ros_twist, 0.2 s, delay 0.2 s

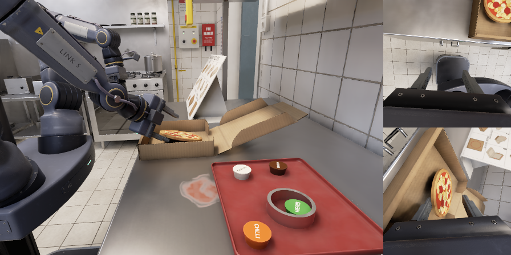R 469 1 950, 56 58 -59, 41 42 81, 69. L 283 220 1001, 14 -14 -98, -1 -99 14, 71. Base. Camera 511 -633 1170, 4 94 -33, 100 -5 -4

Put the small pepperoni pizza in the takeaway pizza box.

right_twist: {linear: {x: 0.011, y: 0.006, z: -0.024}, angular: {x: -0.26, y: 0.27, z: 0.00}}
right_gripper: {position: 0.095}
left_twist: {linear: {x: 0.000, y: 0.000, z: 0.000}, angular: {x: 0.00, y: 0.00, z: 0.00}}
left_gripper: {position: 0.071}
cmd_vel: {linear: {x: 0.000, y: 0.000}, angular: {z: 0.00}}
